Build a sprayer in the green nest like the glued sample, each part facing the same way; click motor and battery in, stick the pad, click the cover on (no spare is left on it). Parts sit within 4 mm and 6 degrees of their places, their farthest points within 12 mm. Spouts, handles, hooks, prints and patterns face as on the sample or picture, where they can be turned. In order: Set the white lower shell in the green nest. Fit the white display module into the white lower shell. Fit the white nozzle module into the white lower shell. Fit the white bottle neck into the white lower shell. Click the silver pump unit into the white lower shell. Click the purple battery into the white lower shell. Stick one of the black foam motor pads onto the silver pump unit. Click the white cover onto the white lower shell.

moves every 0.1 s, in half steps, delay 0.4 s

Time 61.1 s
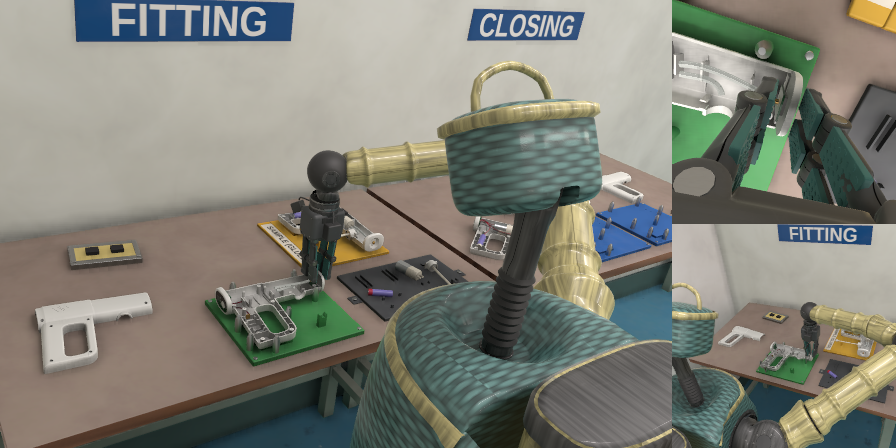C527 R511682565500600500584500554035e630605573

R604498536e606534476
R604498536503504499500e602536471
R604498536503506499500
R606500536501506498500
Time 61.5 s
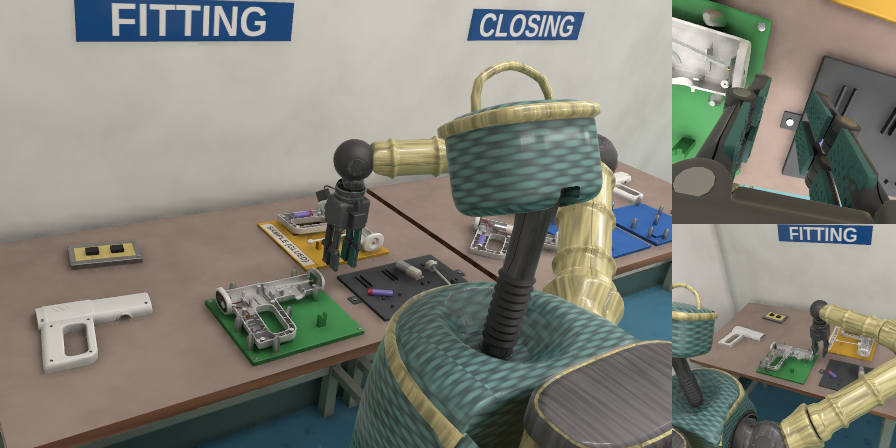C527 R531678573499600501586500551035e649608569

R605498537501506498500
R605498537503504499500
R604498536503504499500e585556456
R602500535503506499500
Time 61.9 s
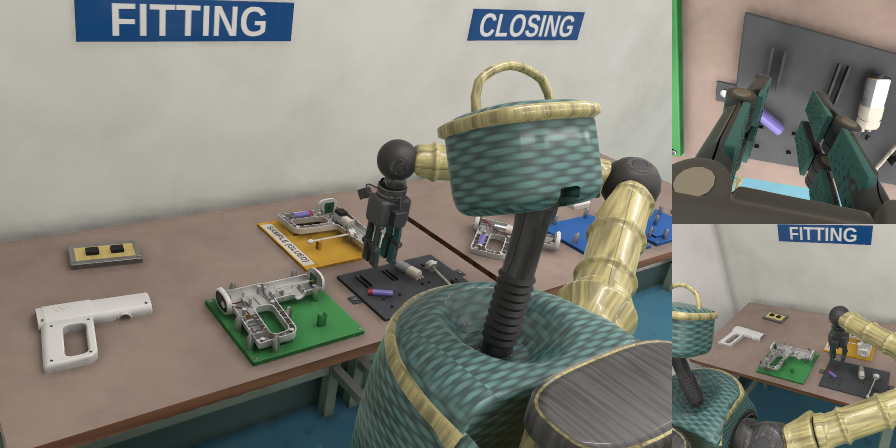C527 R554677581499600502588500548035e671616562

R596502534
R584504530503504499500
R555508520
R527514509501502498500
